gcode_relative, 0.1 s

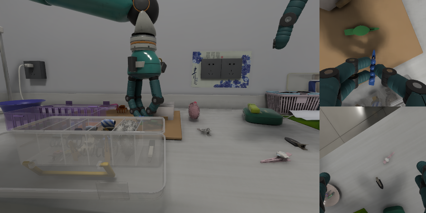R 439 -33 942, 0 0 -100, 0 100 0, 126, tips 0 -75 146, 12 74 147, -12 74 147. L 447 290 800, 0 -1 -100, -9 -100 0, 4, tips 0 10 145, 12 -11 146, -12 -11 146. Base. Head 34 10. Camera 163 52 884, 81 56 -17, 56 -83 0

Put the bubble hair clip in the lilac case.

T2 G91 G1 X-11.2 Y24.2 Z7.2 A-0.1 B-0.1 C4.5 S0.0
